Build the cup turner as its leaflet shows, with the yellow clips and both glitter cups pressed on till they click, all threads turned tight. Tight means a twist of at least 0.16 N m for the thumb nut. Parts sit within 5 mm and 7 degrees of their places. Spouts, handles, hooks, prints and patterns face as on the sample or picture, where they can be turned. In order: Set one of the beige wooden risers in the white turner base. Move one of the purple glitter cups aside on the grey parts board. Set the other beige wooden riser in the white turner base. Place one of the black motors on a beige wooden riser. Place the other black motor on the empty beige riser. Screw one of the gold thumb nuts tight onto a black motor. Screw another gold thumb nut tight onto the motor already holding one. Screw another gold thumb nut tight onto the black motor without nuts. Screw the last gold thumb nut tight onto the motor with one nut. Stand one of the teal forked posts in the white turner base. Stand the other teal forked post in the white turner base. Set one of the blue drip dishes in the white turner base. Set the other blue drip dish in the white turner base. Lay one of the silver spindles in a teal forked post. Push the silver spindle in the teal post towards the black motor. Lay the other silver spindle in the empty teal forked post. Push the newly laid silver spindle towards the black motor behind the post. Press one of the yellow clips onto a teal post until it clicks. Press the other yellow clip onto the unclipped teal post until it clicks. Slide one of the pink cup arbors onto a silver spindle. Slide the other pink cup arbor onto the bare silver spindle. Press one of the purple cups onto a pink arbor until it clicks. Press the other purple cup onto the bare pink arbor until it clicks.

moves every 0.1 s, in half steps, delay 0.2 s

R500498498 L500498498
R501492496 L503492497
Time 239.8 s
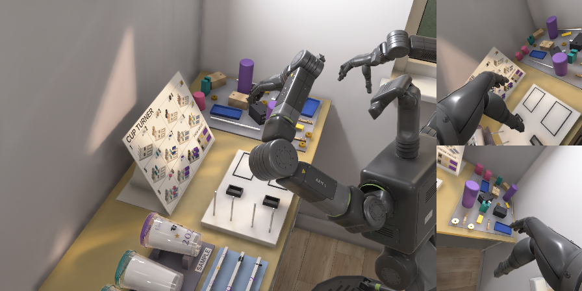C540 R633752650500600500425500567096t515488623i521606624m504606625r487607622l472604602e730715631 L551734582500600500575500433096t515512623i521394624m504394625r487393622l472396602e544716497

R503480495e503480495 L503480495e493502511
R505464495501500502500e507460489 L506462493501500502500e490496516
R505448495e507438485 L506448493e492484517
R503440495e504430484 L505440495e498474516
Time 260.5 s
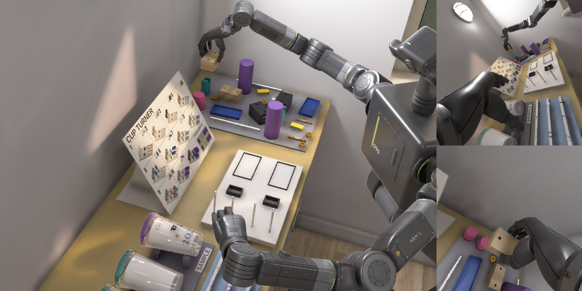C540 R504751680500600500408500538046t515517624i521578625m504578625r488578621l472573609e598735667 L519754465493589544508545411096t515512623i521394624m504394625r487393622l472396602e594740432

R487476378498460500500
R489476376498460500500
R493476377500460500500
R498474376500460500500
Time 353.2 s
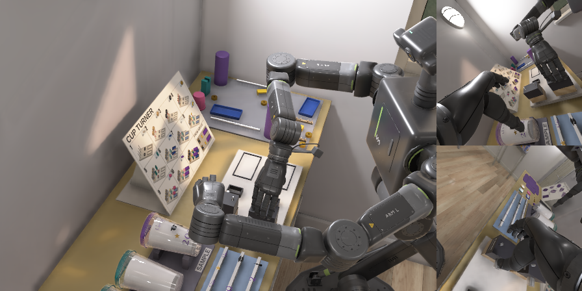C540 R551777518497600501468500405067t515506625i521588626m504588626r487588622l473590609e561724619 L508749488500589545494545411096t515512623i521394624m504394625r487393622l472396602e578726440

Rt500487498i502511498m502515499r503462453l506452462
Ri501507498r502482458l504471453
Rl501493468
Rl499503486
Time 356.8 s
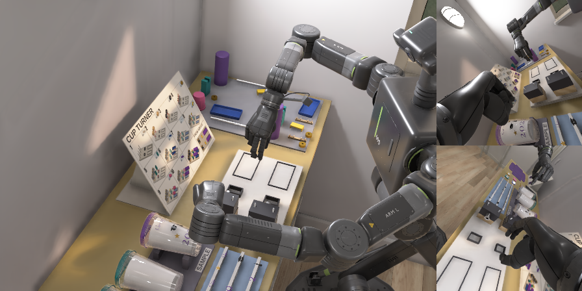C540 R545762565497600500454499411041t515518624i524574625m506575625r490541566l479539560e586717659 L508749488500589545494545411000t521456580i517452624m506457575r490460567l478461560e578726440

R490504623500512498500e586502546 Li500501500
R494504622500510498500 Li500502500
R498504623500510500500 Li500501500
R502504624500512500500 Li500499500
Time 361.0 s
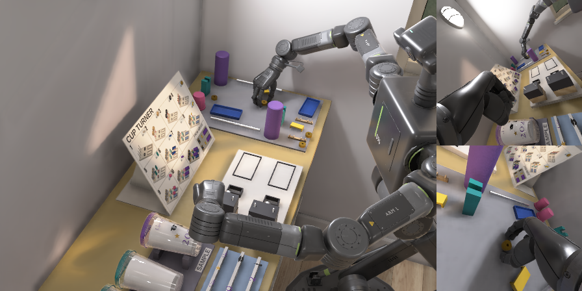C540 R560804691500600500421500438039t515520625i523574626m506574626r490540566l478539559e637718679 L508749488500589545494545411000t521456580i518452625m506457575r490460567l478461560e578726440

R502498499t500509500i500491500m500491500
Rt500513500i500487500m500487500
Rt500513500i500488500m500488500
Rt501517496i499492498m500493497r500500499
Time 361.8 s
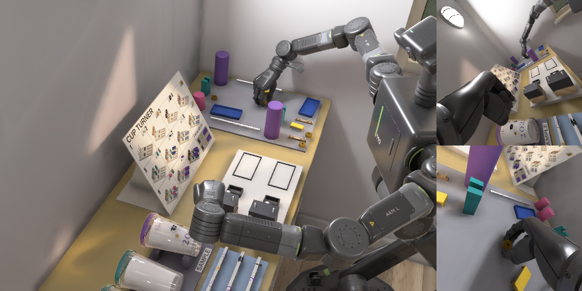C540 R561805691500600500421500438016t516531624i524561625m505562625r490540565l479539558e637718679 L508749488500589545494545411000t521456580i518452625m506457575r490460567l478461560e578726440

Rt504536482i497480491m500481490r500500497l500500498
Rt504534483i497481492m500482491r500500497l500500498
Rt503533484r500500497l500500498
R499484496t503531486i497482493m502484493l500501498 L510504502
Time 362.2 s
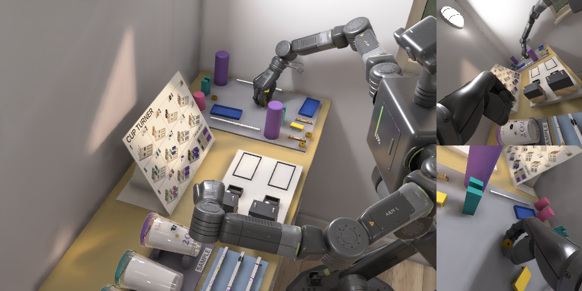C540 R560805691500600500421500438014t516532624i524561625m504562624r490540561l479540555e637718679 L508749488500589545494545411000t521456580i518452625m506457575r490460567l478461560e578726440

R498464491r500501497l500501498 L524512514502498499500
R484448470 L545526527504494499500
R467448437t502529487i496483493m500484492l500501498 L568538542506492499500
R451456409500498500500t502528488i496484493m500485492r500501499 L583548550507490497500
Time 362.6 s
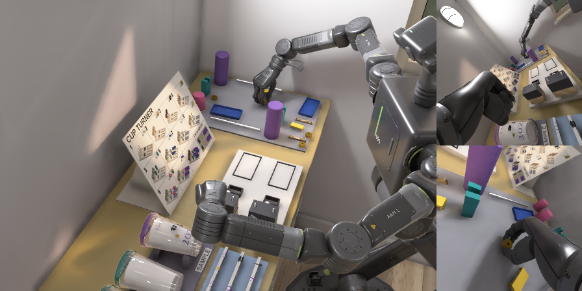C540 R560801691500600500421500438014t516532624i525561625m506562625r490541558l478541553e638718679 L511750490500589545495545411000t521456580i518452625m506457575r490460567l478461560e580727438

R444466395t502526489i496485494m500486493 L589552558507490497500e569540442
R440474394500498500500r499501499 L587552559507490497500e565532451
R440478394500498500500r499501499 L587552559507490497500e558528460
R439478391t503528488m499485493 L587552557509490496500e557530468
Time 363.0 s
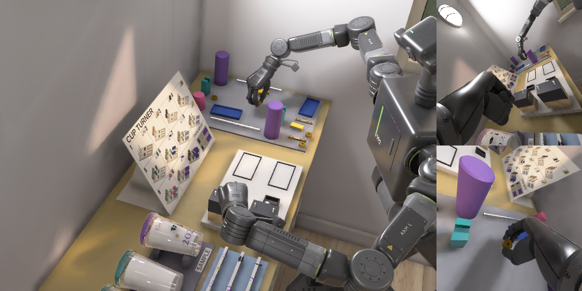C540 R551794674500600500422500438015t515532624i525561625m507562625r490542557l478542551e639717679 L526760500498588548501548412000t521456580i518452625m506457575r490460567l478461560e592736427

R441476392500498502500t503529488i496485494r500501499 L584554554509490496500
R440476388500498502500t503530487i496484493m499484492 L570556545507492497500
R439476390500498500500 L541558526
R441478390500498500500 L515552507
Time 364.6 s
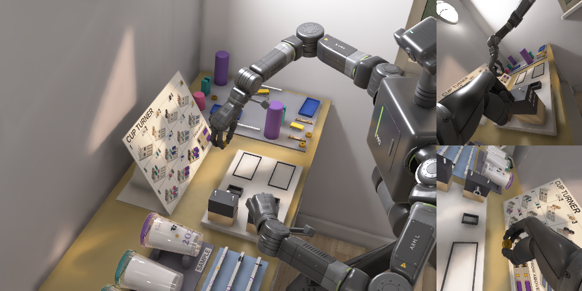C540 R516778587500600500426500433014t516532624i525561625m506562625r490543556l478542551e589717661 L545780514496585553509553416000t521456580i517452624m506457575r490460567l478461560e606748421

R488478376e434484423
R488480376500496500500e437490418 Li500502499
R487476378e442488413
R489478378e445492407
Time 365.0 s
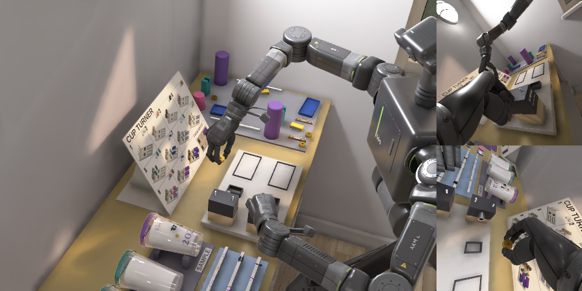C540 R514774563500600500427500432015t516532624i523562625m505562625r490543556l478542551e575715647 L545781514496585553509553416000t521456580i517450625m506457575r490460567l478461560e606748421

R489480378500498502500e452490405 Li499500500
R491490395
R492506426t502532486
R497516460 Li500502499
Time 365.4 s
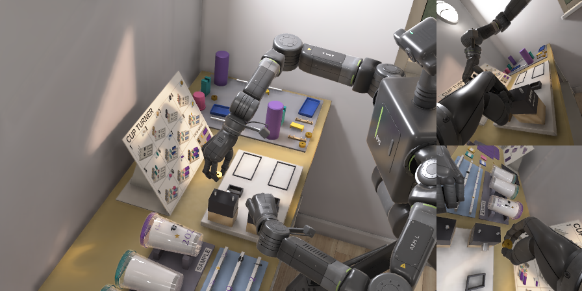C540 R512771540500600500428500431015t516532624i523562625m505562624r490543556l478542551e564713629 L545780514496584553509554416000t521456580i517452625m506457575r490460567l478461560e606748421

R499512487 L501508502
Li500504499
Li500502499
hold
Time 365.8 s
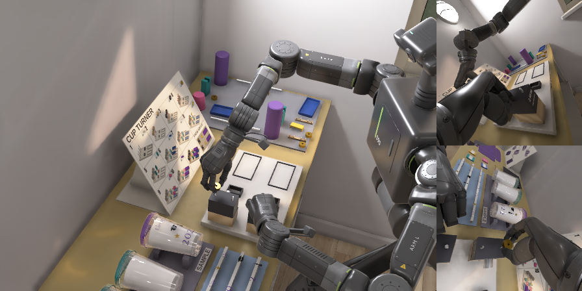C540 R511773532500600500428500431015t516532624i523562625m505562624r490543556l478542551e561714620 L545781514496584553509554416000t521456580i517451625m506457575r490460567l478461560e606748421

Li500503499
Li501506498
R501500504t501531486i498481492 Li501507497
Li501505498
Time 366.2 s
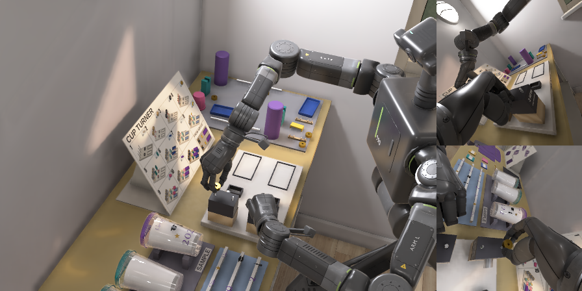C540 R511773532499600500428500431015t516532624i523562625m505562624r490543556l478542551e561714621 L545780514496584554509554416000t521456580i517450625m506457575r490460567l478461560e606748420

R501500504
Li501506498
R501498502
hold
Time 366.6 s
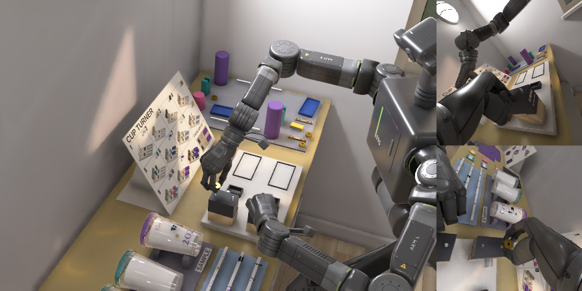C540 R511773533499600500428500431014t513532623i524561625m505562625r490543556l478542551e561714621 L545780514496584554509554416000t521456580i517450625m506457575r490460567l478461560e606748420

hold
L501514502i501507498
L502518500
Rt505531487
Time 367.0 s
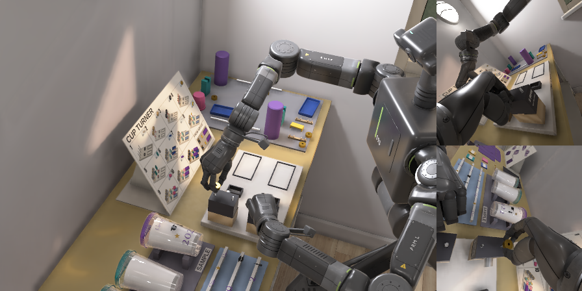C540 R511773533499600500428500431014t513532623i524560625m505562625r490543556l478542551e561714621 L545780514496584554509554416000t521456580i517450625m506457575r490460567l478461560e606748420

Li501507497
Li501508497
Li501509497
hold
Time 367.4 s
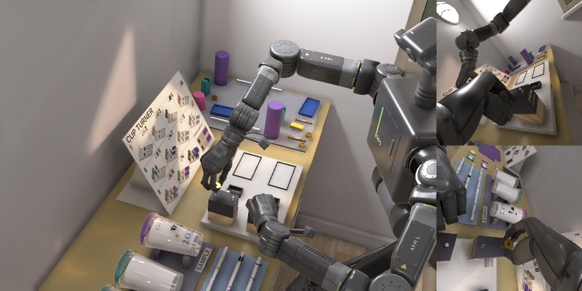C540 R511773533499600500428500431014t513532624i524560625m505562625r490543556l478542551e561714621 L545781514496584554509554416000t521456580i517450625m506457575r490460567l478461560e606748421

L501518502
R500502500499498498500 L501522502i502509497
R500506500t506531487 Li502509497
R498510500
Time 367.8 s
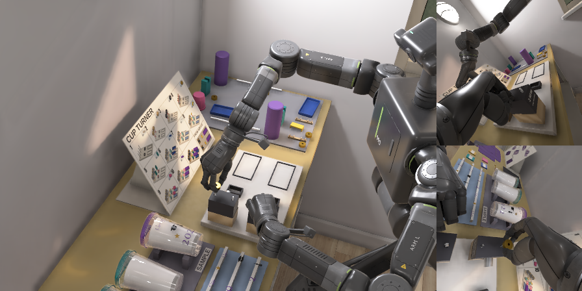C540 R511773533499600500428500431014t513532624i524560624m505562625r490543556l478542551e561714621 L545781514496584554509554416000t521456580i517451625m506457575r490460567l478461560e606748421

R498510500 Li501509496
R498510501 Li501510496
R500510502
R500512502 L502524500
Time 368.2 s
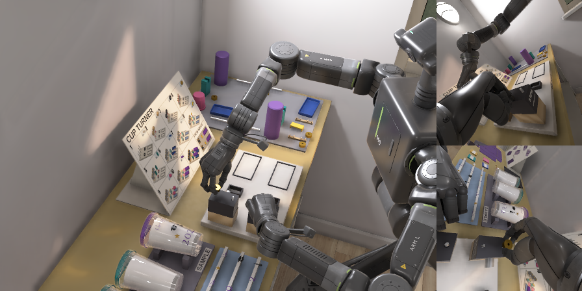C540 R511775532500600499429500430014t514531624i524560625m505562624r490543556l478542551e561715621 L545780514496584554509554417000t521456580i517451625m506457575r490460567l478461560e606748421

R500514502 Li502511496
R500512500
R500510500
Li501511496
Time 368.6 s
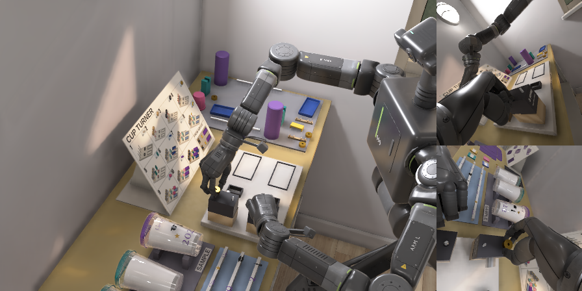C540 R511778533500600499429500430014t514531624i524560625m505562624r490543556l478542551e561717621 L545781514496584554509554417000t521456580i517451625m506457575r490460567l478461560e606748421

Li501511496
hold
hold
R502500500t503518494i497490496m501491496
Rt500502500i500499500m500499500 Li501509496
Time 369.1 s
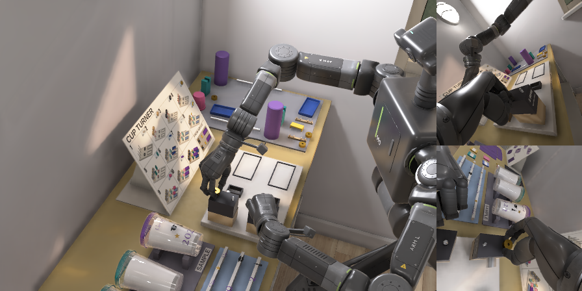C540 R511779533500600499429500430015t514531624i524560624m505562624r490543556l478542551e561717620 L545781514496584554509554416000t521456580i517452624m506457575r490460567l478461560e606748421

Rt500499500i500501500m500501500
Rt500499500i500501500m500501500 Li502510496
Rt500499500i500502500m500502500 Li502512495
Rt501498500i500502500m500502500
Rt501494500i500506500m500505500r500499502l500499501
Rt501495500i499506500m501506500r500498506l501498505
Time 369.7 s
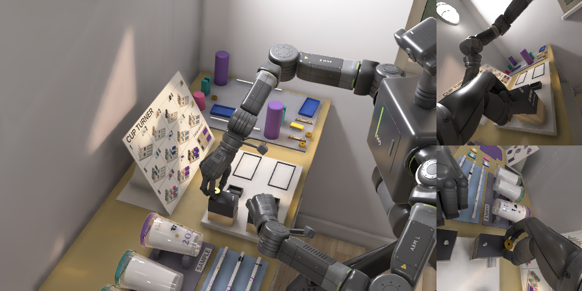C540 R511779533500600499429500430020t514529624i524563625m505565625r490543556l478542551e561717620 L545781514496584554509554417000t521456580i517451625m506457575r490460567l478461560e606748421

Ri499504500m502506500r500499505l500499504
Rm501501500r500499503l500499503 Li502513495
R495498513m501498500r500498503l501498503
R489494539502500500500r500498504l501498503
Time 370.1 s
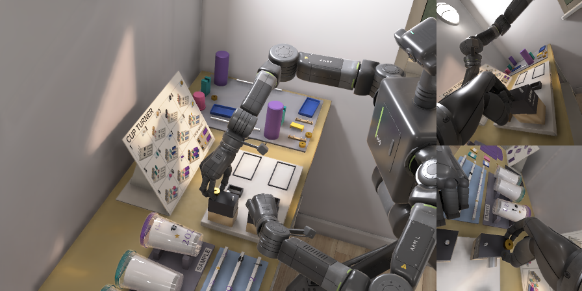C540 R511779532500600499429500430031t515524624i524569625m506571625r490541560l478540555e561718620 L545781514496584554509554417000t521456580i517451625m506457575r490460567l478461560e606748421

R495492556t500501500e514488538
R515494553i500499500
R538500529i499494499r500501501l500501501
R559502495i500490499r500501501
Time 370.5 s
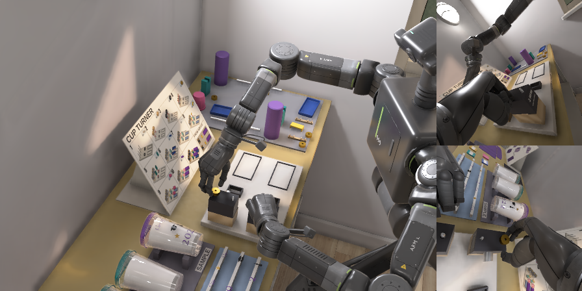C540 R510778538500600500429500430033t515524624i524575626m507569625r490539564l479538558e562717624 L545781514496584554509554417000t521456580i517452625m506457575r490460567l478461560e606748421

R560500463i501490499r500501501l500501501
R550500434i502490499
R512502439i502499500m500502501 L503524497i502510496
R478506454i501502500m501507502 Li502510496
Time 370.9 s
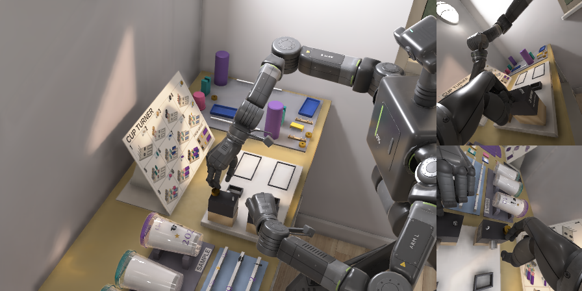C540 R517778540500600500428500431027t515525624i522566625m506567625r490540565l478539559e564716629 L545780515496584554509554416000t521456580i517454624m506457575r490460567l478461560e606748421

R452506487i501504501m500509503 Li502510496
R439504523m500510503e497498493 Li501510496
R447502551m499506502 L504524501
R477500563
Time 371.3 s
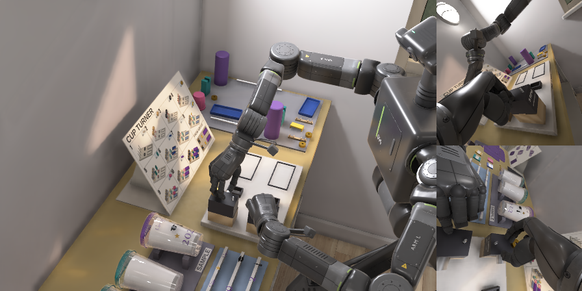C540 R517778531500600500429500430027t515525624i524567625m507567624r490540566l478539559e561717621 L545781514495584554509554417000t521456580i518452625m506457575r490460567l478461560e606748421

R509498551m500497499 L502524500
R539500527i498492498m500496499
R557502495i499488498 Li501509496
R560500461i500489498
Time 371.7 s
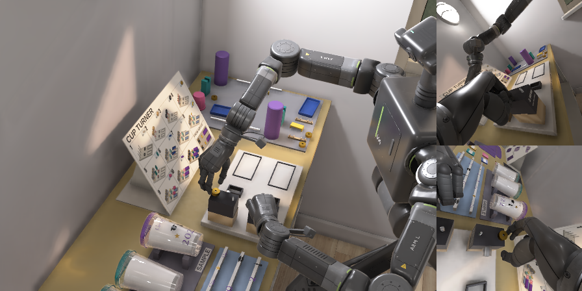C540 R510778540500600500428500430036t515525624i524578627m506573626r490540566l478539559e563716627 L545781514496584554509554417000t521456580i517452624m506457575r490460567l478461560e606748421

R548500435i503491498 L502524499i501508497
R512502437i502499500 L503524497i501508497
R480506454i501503501m501507502
R451506489i500504501m501509503e489498469 Li501508497
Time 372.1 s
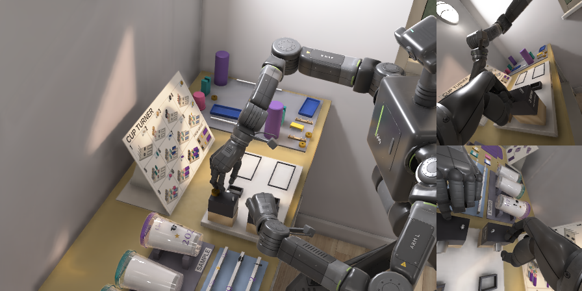C540 R519778538500600500428500431024t515525624i523565624m505563623r490540566l478539559e563716627 L545780515495584554509554416000t521456580i518454624m506457575r490460567l478461560e606748421

R440504519i500504501m501510503 Li501508497
R443502542m500507502
R461502534
R470498505m499498500 Li502510496
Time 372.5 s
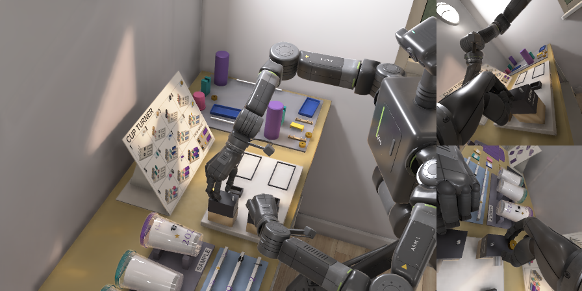C540 R513778532500600501429501430030t515525624i524568625m507573626r490540566l478539559e561716621 L545781514495584554509554417000t521456580i517451625m506457575r490460567l478461560e606748421

R488498473i499497499m499496499 L502524500
R518500449
R541502456
R549500483m500499500
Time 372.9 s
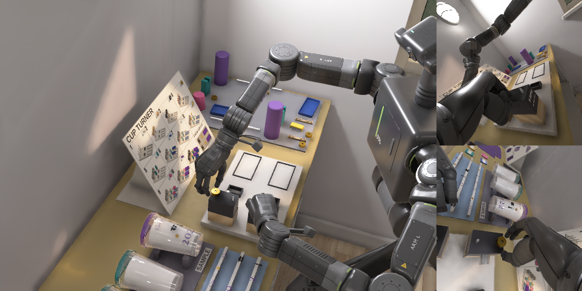C540 R507778535500600500429500430031t515525624i524570625m506572626r490540566l478539559e561717620 L545780514496584554509554416000t521456580i517452625m506457575r490460567l478461560e606748421

R526498520t502503500 Li501511495
R484500554t501501500e510494535
R451500552 Li502512495
R448502521m500496499 Li503514494
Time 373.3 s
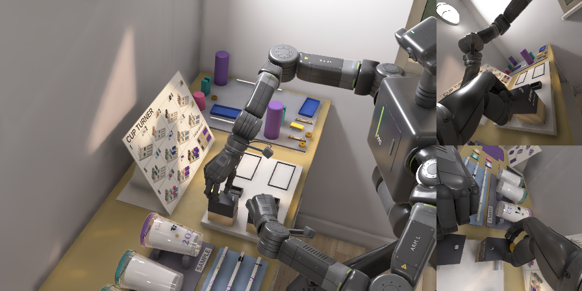C540 R515778530500600500429500430030t515524624i523569625m506570625r490540566l478539559e561717620 L545781514496584554509555417000t521456580i517450625m506457575r490460567l478461560e606748421

R476500480i500497500
R515500452t500499500 Li502512495
R541500456 Li502512495
R550500481 L502524500i502513495
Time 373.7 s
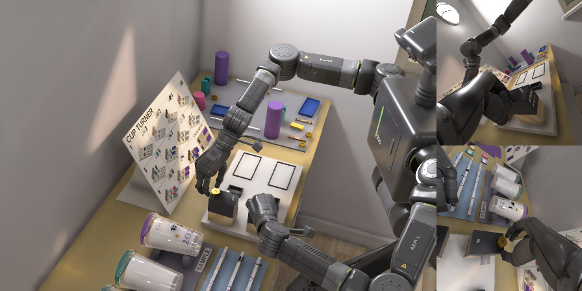C540 R507779534500600500429500430029t515525624i523569625m506569625r490540566l478539559e561717620 L545780514496584554509555417000t521456580i517452625m506457575r490460567l478461560e606748421

R525498518t502503500
R482500553t501501500e510494535 Li502512495
R453498553
R452500522 L506524501496500499500i500512495
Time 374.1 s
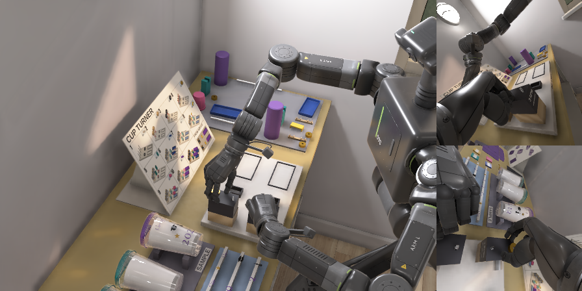C540 R515779530500600501429500430030t515524624i524569625m507569625r490540566l478539559e561717620 L544781514495584554509555417000t521456580i519451625m506457575r490460567l478461560e606748421

R478500481500494500500
R514502450500482500500
R532500458500472500500
R526498485500466500500t501502500 Li501510496
